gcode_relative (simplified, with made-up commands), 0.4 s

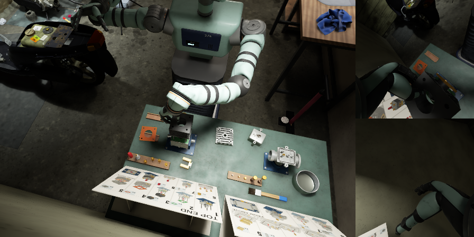R 407 -351 468, 84 48 -24, 54 -74 40, 81, tips 13 -10 103, 18 89 104, 3 90 105. L 565 -22 215, 3 34 -94, 1 94 34, 17, tips 13 -25 104, 18 -55 105, 3 -55 105. Base. Camera 933 93 969, -45 -12 -89, -24 97 -1

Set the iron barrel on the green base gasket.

T2 G91 G1 X-0.4 Y0.0 Z-38.7 A0.0 B0.0 C0.0 S2.1
